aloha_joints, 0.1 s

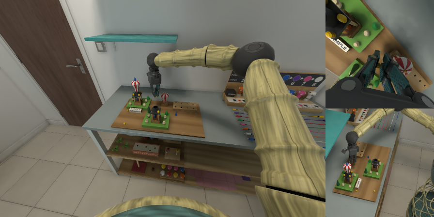R joints 115 12 64 75 119 78 33, 848 65 133, 1 0 -100, 37 -93 0, 12. Torso joints 514. Camera 136 1 555, 78 1 -62, 1 -100 0
[2.009, 0.215, 1.112, 1.316, 2.079, 1.357, 0.569, 0.10, 0.514]

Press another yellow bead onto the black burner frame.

[2.054, 0.252, 1.136, 1.435, 2.086, 1.362, 0.559, 0.00, 0.514]
